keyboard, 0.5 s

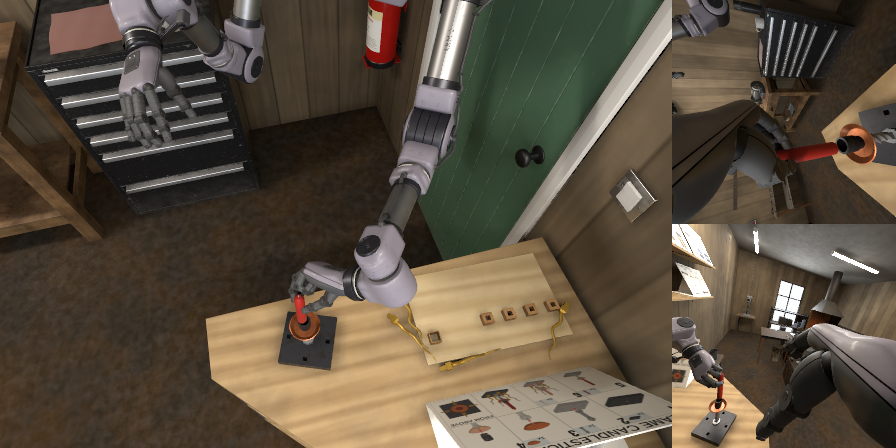R -296 562 555, 37 83 -43, -15 -40 -90, 96, tips 15 -12 123, 26 105 124, 5 106 125, -16 106 122, -40 102 103. L -80 830 317, -62 68 -39, 54 0 -84, 14, tips 15 -32 123, 22 -60 125, 5 -61 124, -12 -43 55, -28 -40 51. Base. Camera 1100, -1 85 52, 100 1 0

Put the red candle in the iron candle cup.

L> f4 x14 thumb -1 1 0 index 0 -1 1 middle 0 -1 1
